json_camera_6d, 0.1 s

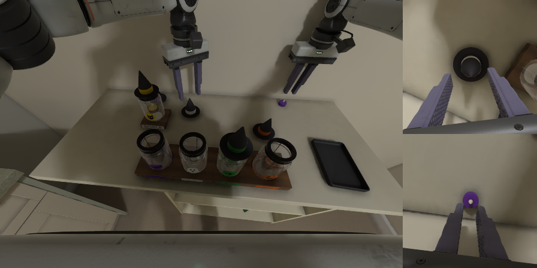R 365 -180 549, 0 59 81, -100 -7 5, 22. L -43 -150 499, 1 61 79, -85 42 -32, 58. Base. Head 0 52. Camera 1308, 0 -61 -79
{"right": {"position": [0.365, -0.180, 0.549], "rotation": [-0.091, 0.806, -0.584, -0.996, -0.073, 0.054], "gripper": 0.022}, "left": {"position": [-0.043, -0.150, 0.499], "rotation": [0.525, 0.671, -0.524, -0.851, 0.419, -0.318], "gripper": 0.058}, "base": [0.000, 0.000, 0.000], "head": [0.000, 0.909]}

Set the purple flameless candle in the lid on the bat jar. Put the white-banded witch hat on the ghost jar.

{"right": {"position": [0.363, -0.166, 0.567], "rotation": [-0.091, 0.806, -0.585, -0.996, -0.073, 0.053], "gripper": 0.022}, "left": {"position": [-0.045, -0.125, 0.531], "rotation": [0.526, 0.669, -0.525, -0.851, 0.412, -0.326], "gripper": 0.058}, "base": [0.000, 0.000, 0.000], "head": [-0.002, 0.907]}
